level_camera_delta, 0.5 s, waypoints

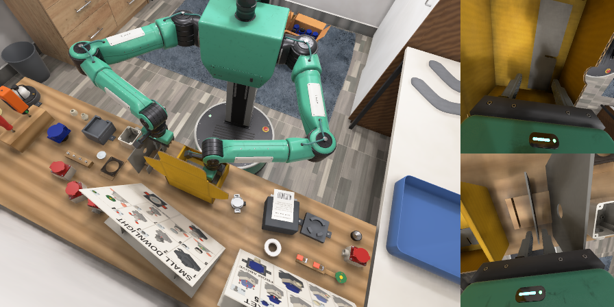R -242 903 505, -7 100 -2, -91 -6 41, 20. L -27 937 395, -1 100 0, 41 1 91, 65. Base. Camera 964, 4 88 47, 100 -5 0

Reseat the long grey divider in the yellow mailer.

R500487500500500500500 L500513502500500500500
